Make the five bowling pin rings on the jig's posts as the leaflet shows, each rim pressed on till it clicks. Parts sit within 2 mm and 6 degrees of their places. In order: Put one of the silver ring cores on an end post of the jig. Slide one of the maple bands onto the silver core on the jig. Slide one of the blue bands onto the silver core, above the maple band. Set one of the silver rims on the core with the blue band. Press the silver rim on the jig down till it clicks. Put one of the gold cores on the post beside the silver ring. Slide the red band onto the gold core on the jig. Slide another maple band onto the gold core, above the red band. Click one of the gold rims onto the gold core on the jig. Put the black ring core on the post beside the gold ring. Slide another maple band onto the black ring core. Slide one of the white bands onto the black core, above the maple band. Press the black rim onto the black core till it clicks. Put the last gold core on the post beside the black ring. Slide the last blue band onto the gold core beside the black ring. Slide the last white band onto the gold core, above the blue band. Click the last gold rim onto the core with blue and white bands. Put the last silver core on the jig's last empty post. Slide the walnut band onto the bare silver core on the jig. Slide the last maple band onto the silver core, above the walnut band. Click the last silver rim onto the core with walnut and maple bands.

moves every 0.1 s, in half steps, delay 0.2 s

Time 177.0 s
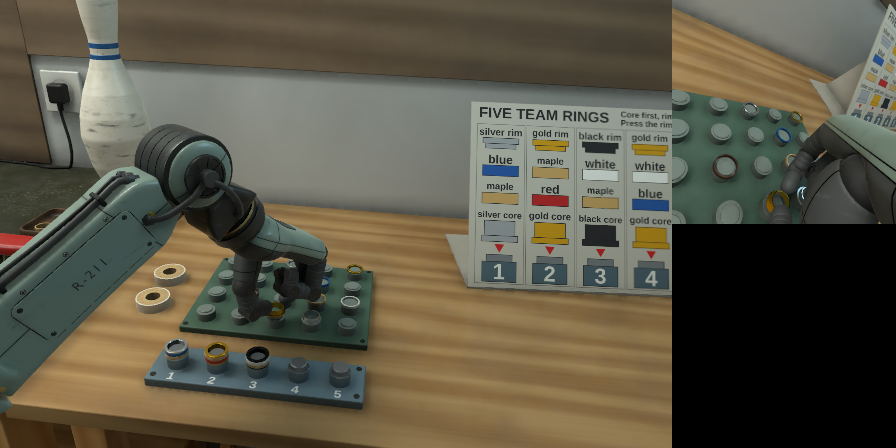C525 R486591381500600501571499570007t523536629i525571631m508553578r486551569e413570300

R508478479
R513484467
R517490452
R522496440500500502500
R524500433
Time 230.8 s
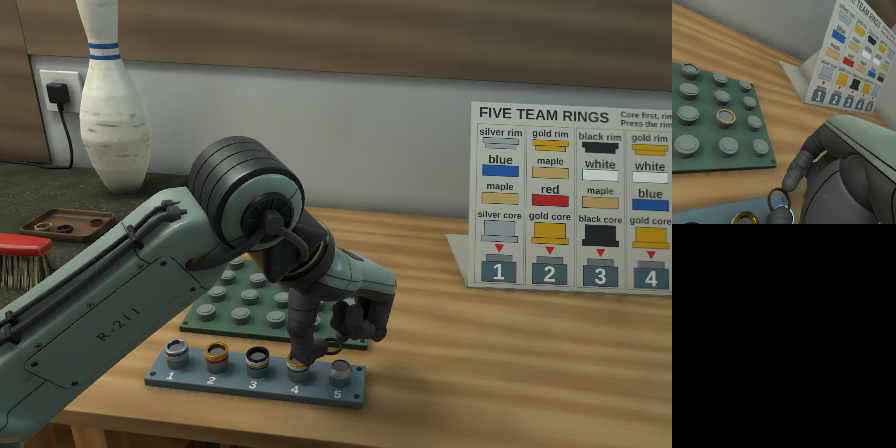C525 R506588357500600502571499570009t522535629i524574631m508553578r487551569e418569296

R505514493
hold
hold
hold
hold
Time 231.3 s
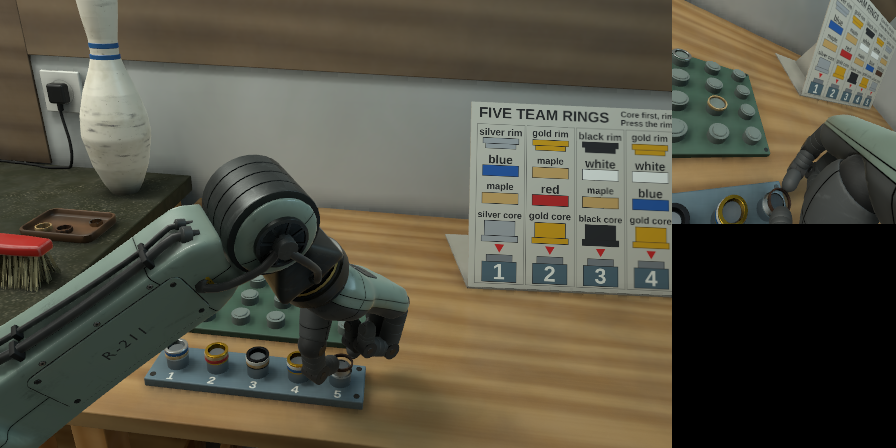C525 R507590355500600501571499570009t522535629i524574631m508553578r487551569e418570296

R498500502
R498502500
R498504500
hold
R500500500
hold
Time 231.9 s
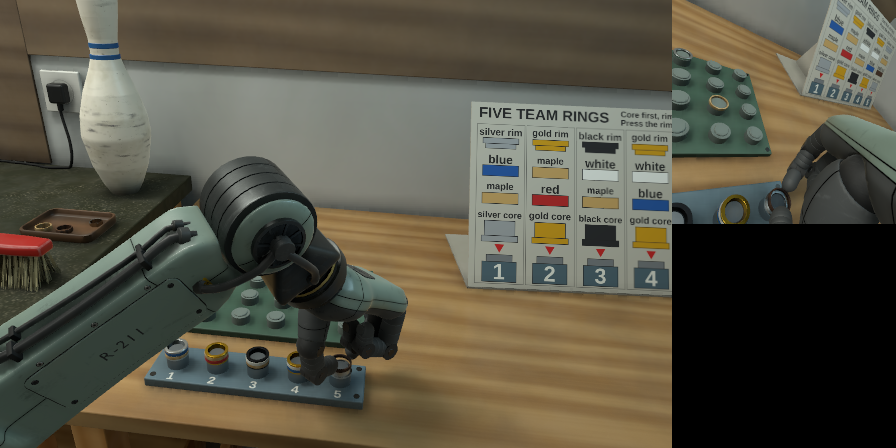C525 R507590355500600501571499570009t522535629i524574631m508553578r487551569e418570295

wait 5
R502502500
R502504500
R500504500
R498506500
R498506500
hold
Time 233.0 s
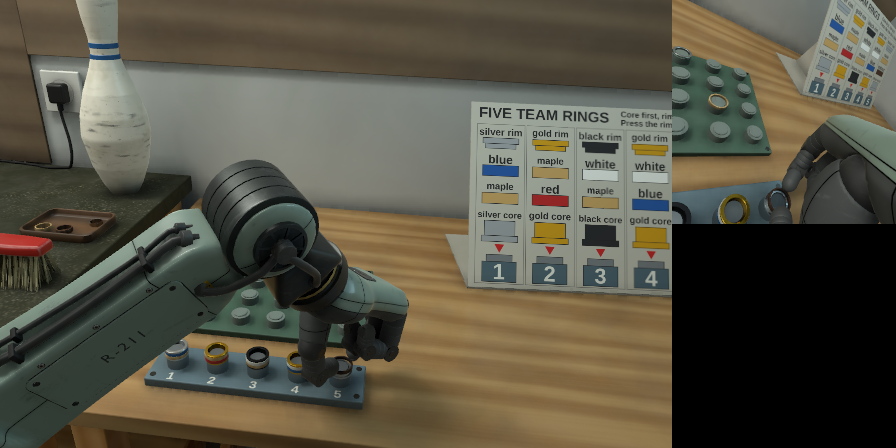C525 R507591355500600501571499570009t522535629i524574631m508553578r487551569e417570295

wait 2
Rt500502499i500498499
Rt501500500i500499500
Rt500499500i500501500
hold
Rt500498500i500502500
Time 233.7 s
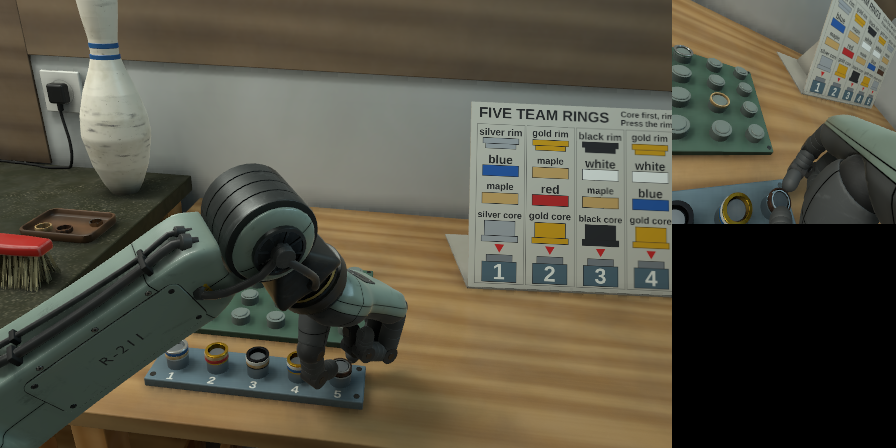C525 R507592355500600501571499570009t522535629i524574631m508553578r487551569e417570295

Rt500496500i499506500m500499505r500499505
Rt500494500i499508500m500500507r500499506
Rt500496500m500500507r500499507
Rt500499500m499500506r500499506
hold
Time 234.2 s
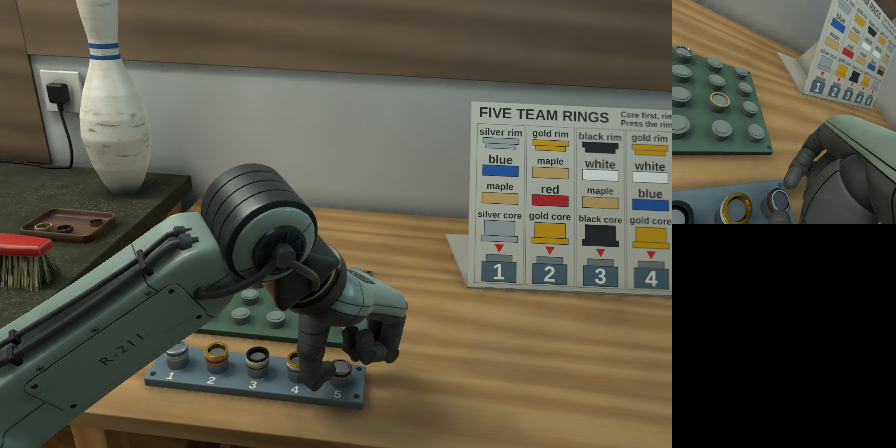C525 R507592355500600501571499570016t522531629i523580631m508552583r487550573e417570295

Rm500500503
Rr500500501
hold
hold
R498490502
R499480506
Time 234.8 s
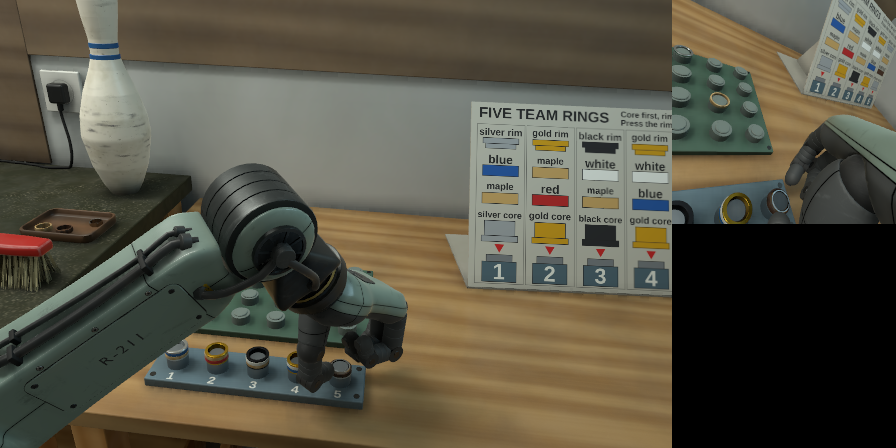C525 R507592355500600501571499570019t522530629i523583631m508552589r487549579e417570295

R496478517
R493482527
R490488539
R487490552
R484494564
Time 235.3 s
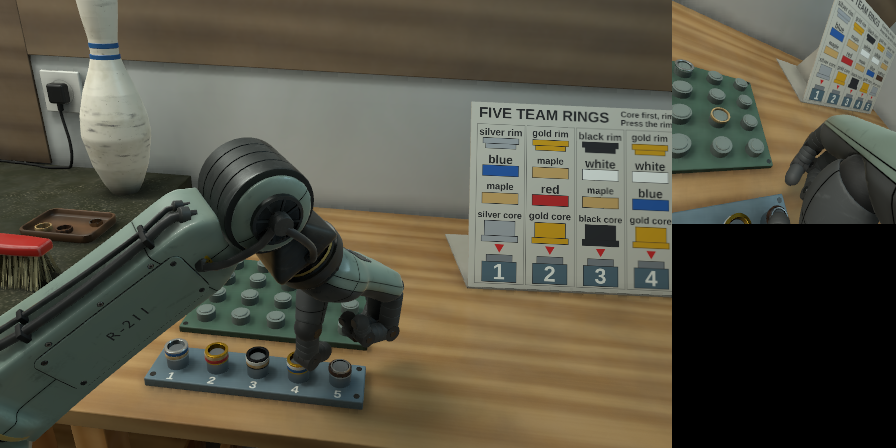C525 R506587359500600501571499570019t522530629i523583631m508552589r487549579e419569297

R483496572
R483498576500500500500
R483500574
R485502568500500500500
R486504560
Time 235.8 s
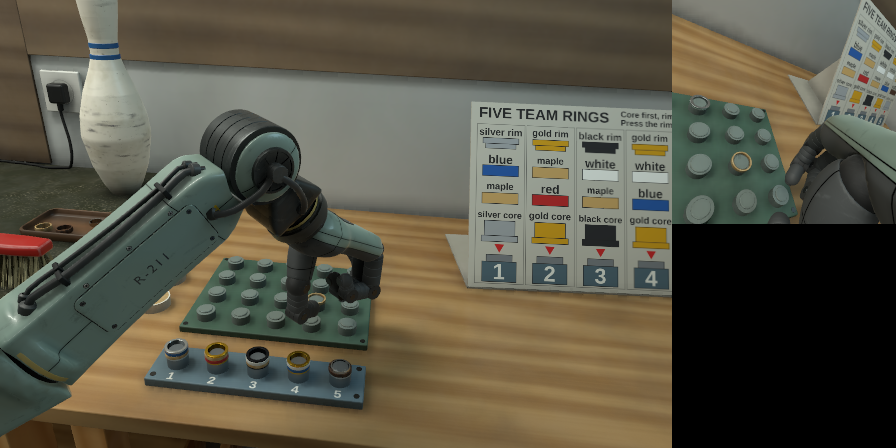C525 R502586380500600501571500570019t522530629i523583631m508552589r487549579e423567306

R488508545
R493512531500500500500
R496516519
R499518508
R498514502
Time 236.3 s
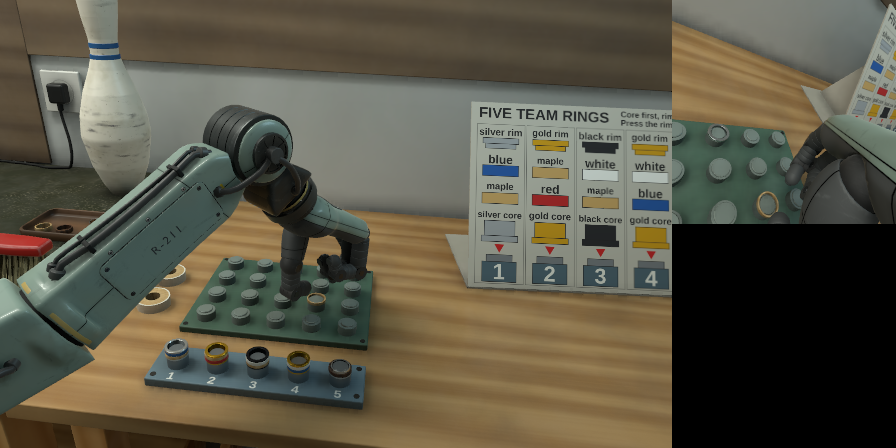C525 R499589391500600500572500570019t522530629i523583631m508552589r487549579e424566311

hold
hold
R500504500
R500510500
R500514498
